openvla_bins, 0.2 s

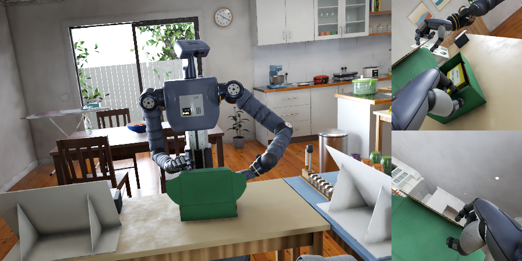R -27 182 1378, 38 50 -78, 5 -85 -52, 23, tips 15 20 124, 15 73 124, 6 43 67, -10 42 60, -22 40 54. L 169 283 1439, -25 95 19, 97 24 8, 0, tips 15 -38 124, 16 -56 126, 7 -45 63, -10 -42 56, -22 -42 51. Base. Camera 659, -9 -97 -21

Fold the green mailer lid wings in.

128 132 128 141 126 132 93 128 130 128 128 126 129 128 128 132 128 127 131 129 127 130 128 128 128 128 128 128 0 128 128 128 128 128 128 128 128 128 128 128 128 128 128 128 128 128 128
